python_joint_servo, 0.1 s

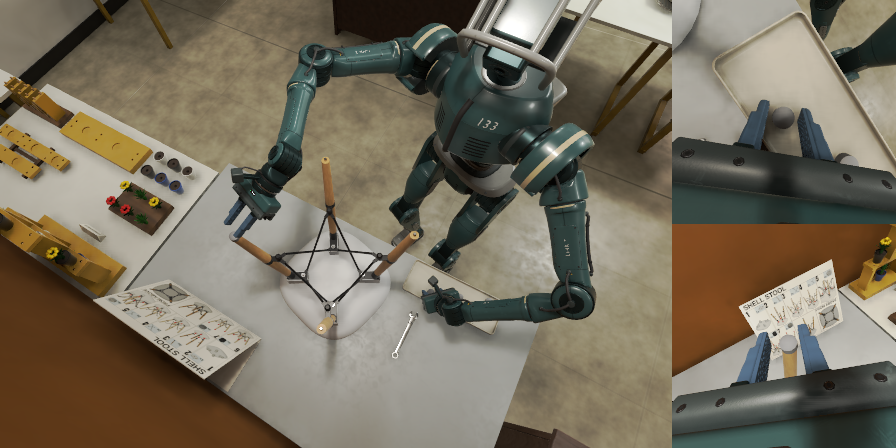R joints 102 25 -97 71 -126 53 58, 732 -127 1213, 85 5 -52, 6 -100 1, 33. L joints 43 56 -88 87 -80 49 -96, 325 240 740, -19 -47 -86, -93 36 1, 35. Torso joints 475. Base. Camera 702 325 2003, -19 -36 -91, -81 59 -6
right.servo_j([1.781, 0.429, -1.690, 1.247, -2.203, 0.922, 1.020])
right.gripper.move(0.033)
left.servo_j([0.743, 0.977, -1.543, 1.521, -1.388, 0.861, -1.671])
left.gripper.move(0.035)
torso.move(0.475)
base.move(0.000, 0.000, 0.000)

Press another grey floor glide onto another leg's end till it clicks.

left.servo_j([0.744, 0.978, -1.543, 1.522, -1.388, 0.861, -1.670])
left.gripper.move(0.000)
